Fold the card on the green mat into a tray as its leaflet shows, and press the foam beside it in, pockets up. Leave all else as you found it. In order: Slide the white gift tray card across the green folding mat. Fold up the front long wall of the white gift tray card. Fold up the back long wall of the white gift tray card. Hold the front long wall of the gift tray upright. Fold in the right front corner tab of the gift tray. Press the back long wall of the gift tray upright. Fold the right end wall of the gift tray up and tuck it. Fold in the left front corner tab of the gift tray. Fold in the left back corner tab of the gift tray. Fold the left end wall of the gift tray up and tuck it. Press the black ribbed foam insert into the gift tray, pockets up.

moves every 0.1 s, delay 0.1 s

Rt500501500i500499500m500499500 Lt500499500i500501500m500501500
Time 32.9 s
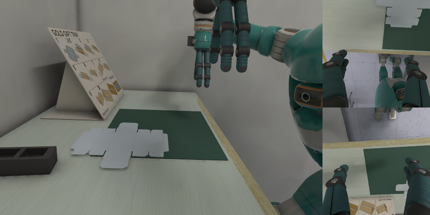C515 R533527453499600500499500400126t500425646i512574647m488574647e551481524 L527506362499600500501500600126t500575645i512426647m488426647e565462299

Rt500509500i500491500m500491500 L495502503t500495500i500505500m500505500
Rt500512500i500488500m500488500 L488506507500501501500
Rt500511500i500489500m500489500 L481511512500501503500t500497501i500502501m500502501
Rt500508499i500490499m500490499 L475514515500501504500t500489503i500508502m500508502
Rt500507500i500489500m500489500 L469517518500501504500t500496501i500504501m500504501
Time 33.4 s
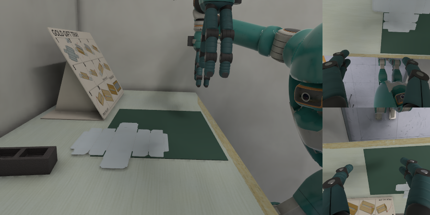C515 R533527453499600500499500400107t500437646i512561647m488561647e551481524 L520509365497600500502500600123t500570646i512430647m488430647e561462301

Rt500506500i500489500m500489500 L465519520500501504500t500489503i500510502m500510502
Rt500506500i500488500m500488500 L463521521500501505500t500484502i500513502m500513502e479504523
Rt500507500i500489500m500489500 L463522522500502505500t500505498i500496498m500496498e480505524
Rt500507500i500489500m500489500 L463523522500502505500e480508524
Rt500508500i500488500m500488500 L463524522500501505500e480512524
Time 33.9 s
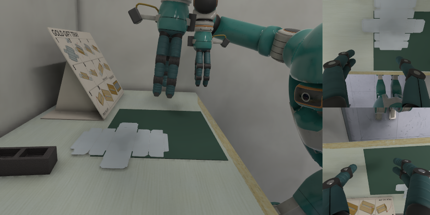C515 R533527453499600500499500400081t500447646i512545647m488545647e551481524 L500520376489599500505501600103t500559648i512440649m488440649e549465313

Rt500509500i500488500m500488500 L464525522501501506500t500506498e481512525
Rt500509500i500488500m500488500 L465526521501502505500e483514524
Rt500509500i500488500m500488500 L466527520500502505500e484515525
Rt500509500i500488500m500488500 L468527518500501505500e485514526
Rt500512500i500489500m500489500 L472526516500501504500
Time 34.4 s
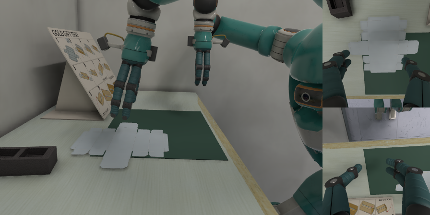C515 R533527453499600500499500400052t500459646i512528647m488528647e551481524 L480534387481598500507502600120t500569646i512432646m488432646e539472327

Rt500512500i500494500m500494500 L477525513500501504500
Rt500512500i500496500m500496500 L482524510
Rt500509500 L487522508500500502500
Rt500506498i500494498m500494498 L492518505500500502500
Rt500504500i500499500m500499500 L496515502
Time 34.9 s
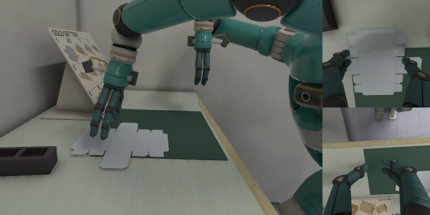C515 R533527453499600500499500400027t500475646i512520647m488520647e551481524 L470547393477597500508502600120t500569645i512432646m488432646e533480337

Rt500506499i500496499m500496499 L498509501
Rt500512497i500493498m500493498
Rt500502500i500499500m500499500
Ri500504501m500504501 L500500500
hold
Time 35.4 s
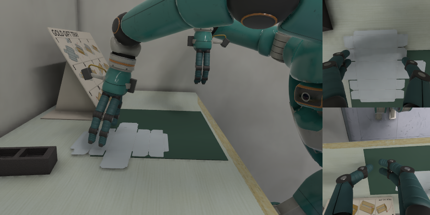C515 R533527453499600500499500400013t500484644i512514645m488514645e551481524 L469550393476597500508502600120t500569645i512432646m488432646e532483338

Ri500504501m500504501 L500503500
L501507500
L501509499
L501509499
L504507500
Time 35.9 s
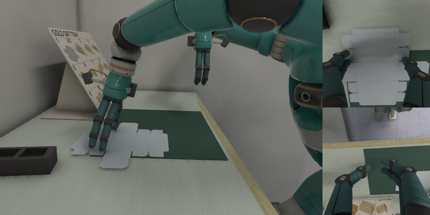C515 R533527453499600500499500400021t500480645i512519647m488519647e551481524 L469553393476597500508502600120t500569645i512432646m488432646e532484338

L508503502
L514503504
L520503506
L526502507m500500501
L531502508
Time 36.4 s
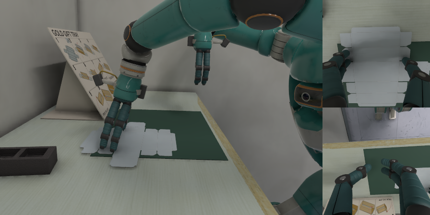C515 R533527453499600500499500400021t500480645i512519647m488519647e551481524 L476554395476597500508502600121t500570645i512432646m488431646e533483336

L534502510
L535502510e503491497
L535502510m500502500e502492500
L536502510e502492500
L536502510
